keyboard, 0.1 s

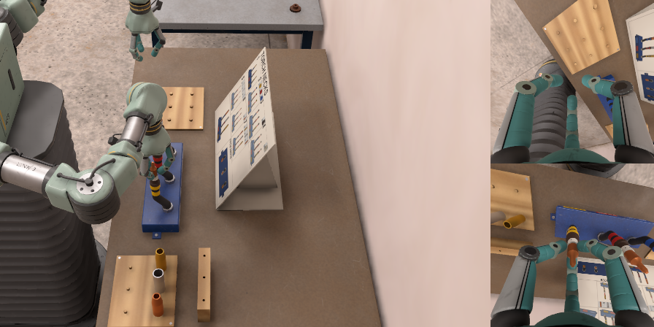R -195 1182 1107, 0 100 0, 33 0 94, 18, tips 0 -18 146, 15 8 146, -13 7 146. L -263 1130 1542, 0 100 0, 100 0 4, 35, tips 0 26 146, 22 -13 146, -22 -13 146. Base. Camera 1375, 2 72 69, 100 -3 0

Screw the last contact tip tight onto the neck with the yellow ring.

R> q12 z4
